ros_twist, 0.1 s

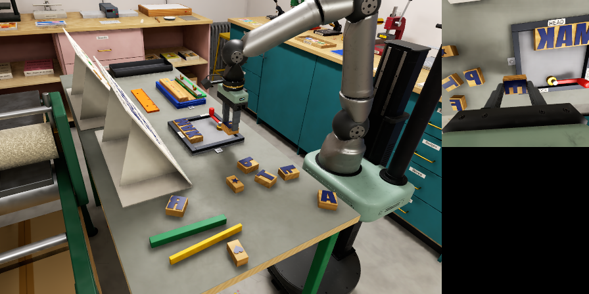R 416 -168 93, 0 0 -100, -3 -100 0, 50. Base. Camera 891 556 556, -44 -72 -54, -87 50 5

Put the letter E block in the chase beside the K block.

twist: {linear: {x: 0.072, y: -0.029, z: 0.006}, angular: {x: -0.07, y: -0.05, z: -1.40}}
gripper: {position: 0.041}
cmd_vel: {linear: {x: 0.000, y: 0.000}, angular: {z: 0.00}}
